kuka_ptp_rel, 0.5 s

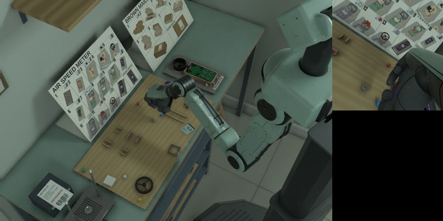R joints -2 4 107 9 -75 -14, 594 64 834, 0 0 -100, 96 28 0, 2, tips 22 40 128, 24 71 130, 8 52 90, -13 48 79. Torso joints 665. Base. Camera -284 667 2288, 47 -35 -81, -61 -79 -1

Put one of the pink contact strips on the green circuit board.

PTP_REL {A1 -17.58, A2 1.87, A3 -2.34, A4 -11.43, A5 0.98, A6 17.68}
GRIP(3.0)
